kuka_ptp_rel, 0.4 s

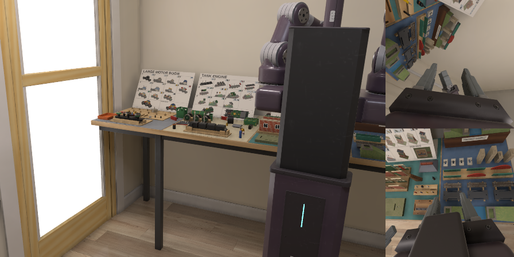R joints 9 19 26 117 -35 -24 16, 501 -204 266, 63 14 -77, 23 -97 0, 50. L joints -31 23 75 96 0 -100 -68, 410 -16 249, 86 -50 -7, 24 29 93, 60. Torso joints 830. Base. Camera -1263 -116 507, 87 43 -26, 45 -89 3

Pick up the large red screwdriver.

R: PTP_REL {A1 -6.77, A2 -4.97, A3 7.05, A4 2.45, A5 28.36, A6 -3.65, A7 -12.31}
L: PTP_REL {A1 0.04, A2 0.05, A3 -0.05, A4 -0.07, A5 -0.04, A6 0.10, A7 0.00}
